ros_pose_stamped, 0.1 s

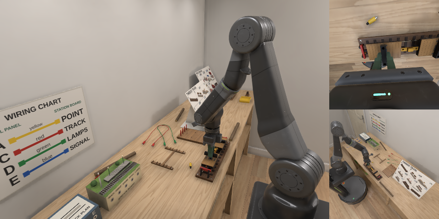R 377 -178 89, -1 0 -100, 1 -100 0, 13. Base. Camera 149 589 651, 49 -78 -38, -86 -51 -6
pose: {position: {x: 0.3773, y: -0.1785, z: 0.0892}, orientation: {x: 1.000, y: 0.004, z: -0.003, w: 0.002}}
gripper: {position: 0.0131}
base: {forward: 0.0000, left: 0.0000, turn_left: 0.000}

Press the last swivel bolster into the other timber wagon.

pose: {position: {x: 0.3776, y: -0.1787, z: 0.0883}, orientation: {x: 1.000, y: 0.004, z: -0.003, w: 0.002}}
gripper: {position: 0.0002}
base: {forward: 0.0001, left: 0.0000, turn_left: -0.001}
